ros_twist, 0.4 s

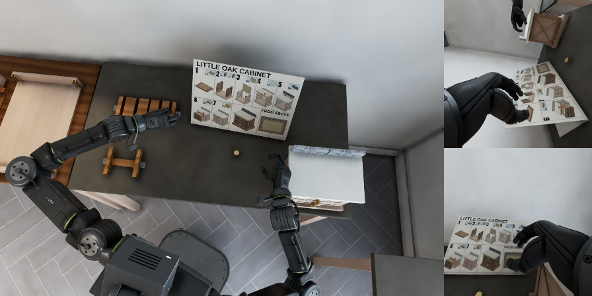R 537 -108 1132, 38 67 -65, 89 -7 45, 31, tips 12 17 104, 20 61 105, 5 61 105, -8 33 55, -18 33 50. L 519 269 1121, 71 0 -71, -36 86 -35, 28, tips 13 -19 104, 20 -59 105, 5 -60 106, -8 -34 55, -18 -33 50. Base. Camera 212 -110 2087, 29 16 -94, 50 -87 1

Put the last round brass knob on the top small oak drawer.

right_twist: {linear: {x: 0.031, y: 0.114, z: -0.137}, angular: {x: -0.45, y: 0.04, z: 0.40}}
right_gripper: {position: 0.031}
right_thumb: {thumb_x: 0.000, thumb_y: 0.000, thumb_z: 0.000}
right_index: {index_x: 0.000, index_y: 0.000, index_z: 0.000}
right_middle: {middle_x: 0.000, middle_y: 0.000, middle_z: 0.000}
right_ring: {ring_x: 0.000, ring_y: 0.000, ring_z: 0.000}
right_little: {little_x: 0.000, little_y: 0.000, little_z: 0.000}
left_twist: {linear: {x: 0.000, y: 0.000, z: 0.000}, angular: {x: 0.00, y: 0.00, z: 0.00}}
left_gripper: {position: 0.028}
left_thumb: {thumb_x: 0.000, thumb_y: 0.000, thumb_z: 0.000}
left_index: {index_x: 0.000, index_y: 0.000, index_z: 0.000}
left_middle: {middle_x: 0.000, middle_y: 0.000, middle_z: 0.000}
left_ring: {ring_x: 0.000, ring_y: 0.000, ring_z: 0.000}
left_little: {little_x: 0.000, little_y: 0.000, little_z: 0.000}
cmd_vel: {linear: {x: 0.000, y: 0.000}, angular: {z: 0.000}}
